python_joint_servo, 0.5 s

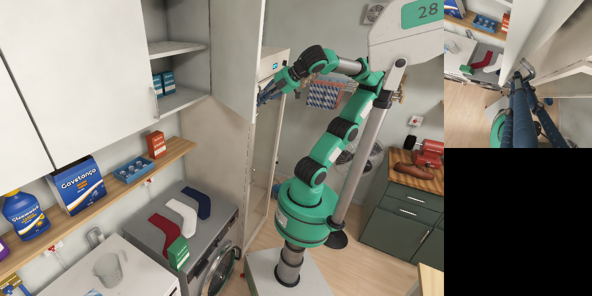R joints -17 -40 -2 121 -40 79 1, 330 -103 1721, 51 -50 -70, 9 -78 62, 18. Torso joints 288. Camera 719 856 2085, -19 -83 -52, -98 22 0
arm.servo_j([-0.295, -0.707, -0.042, 2.110, -0.692, 1.377, 0.011])
arm.gripper.move(0.018)
torso.move(0.288)

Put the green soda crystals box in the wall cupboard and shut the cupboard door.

arm.servo_j([-0.028, -0.797, -0.082, 2.118, -0.504, 1.405, -0.269])
arm.gripper.move(0.000)
